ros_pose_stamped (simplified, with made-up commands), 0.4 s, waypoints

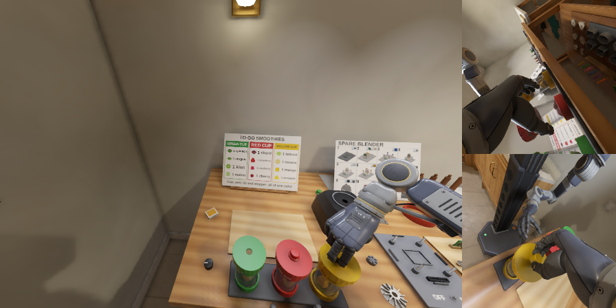R 359 -256 187, 0 0 -100, -56 83 0, 13, tips 15 32 124, 24 59 125, 6 62 126, -10 43 56, -22 42 51. L 272 -141 67, 98 1 -18, -1 100 0, 90, tips 15 6 124, 21 -100 126, 4 -100 125, -12 -100 122, -28 -99 105. Base. Camera 121 7 613, 86 8 -50, 9 -100 0
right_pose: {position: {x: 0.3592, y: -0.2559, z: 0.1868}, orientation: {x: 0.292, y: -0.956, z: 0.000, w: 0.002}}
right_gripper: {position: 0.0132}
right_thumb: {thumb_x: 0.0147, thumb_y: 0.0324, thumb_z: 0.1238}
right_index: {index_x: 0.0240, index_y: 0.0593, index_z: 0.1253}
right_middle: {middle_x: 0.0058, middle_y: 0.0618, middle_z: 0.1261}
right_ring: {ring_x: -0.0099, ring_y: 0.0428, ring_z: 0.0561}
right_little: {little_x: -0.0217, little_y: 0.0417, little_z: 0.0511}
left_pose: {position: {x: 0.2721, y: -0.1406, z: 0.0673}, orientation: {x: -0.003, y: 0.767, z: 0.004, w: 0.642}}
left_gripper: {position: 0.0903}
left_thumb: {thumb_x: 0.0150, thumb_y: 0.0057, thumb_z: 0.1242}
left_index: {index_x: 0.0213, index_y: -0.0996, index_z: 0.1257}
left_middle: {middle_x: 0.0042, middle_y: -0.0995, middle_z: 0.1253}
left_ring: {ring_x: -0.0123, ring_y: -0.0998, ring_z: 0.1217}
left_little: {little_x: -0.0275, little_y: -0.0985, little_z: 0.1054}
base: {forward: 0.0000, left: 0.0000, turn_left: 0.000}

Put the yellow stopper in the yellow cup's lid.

right_pose: {position: {x: 0.3591, y: -0.2567, z: 0.1670}, orientation: {x: 0.293, y: -0.956, z: 0.001, w: 0.004}}
right_gripper: {position: 0.0006}
right_thumb: {thumb_x: 0.0169, thumb_y: 0.0503, thumb_z: 0.1178}
right_index: {index_x: 0.0223, index_y: 0.0497, index_z: 0.1221}
right_middle: {middle_x: 0.0058, middle_y: 0.0508, middle_z: 0.1211}
right_ring: {ring_x: -0.0103, ring_y: 0.0424, ring_z: 0.0559}
right_little: {little_x: -0.0215, little_y: 0.0422, little_z: 0.0506}
left_pose: {position: {x: 0.2720, y: -0.1406, z: 0.0672}, orientation: {x: -0.003, y: 0.767, z: 0.004, w: 0.642}}
left_gripper: {position: 0.0904}
left_thumb: {thumb_x: 0.0150, thumb_y: 0.0056, thumb_z: 0.1242}
left_index: {index_x: 0.0214, index_y: -0.0996, index_z: 0.1257}
left_middle: {middle_x: 0.0042, middle_y: -0.0998, middle_z: 0.1253}
left_ring: {ring_x: -0.0124, ring_y: -0.0997, ring_z: 0.1217}
left_little: {little_x: -0.0278, little_y: -0.0996, little_z: 0.1052}
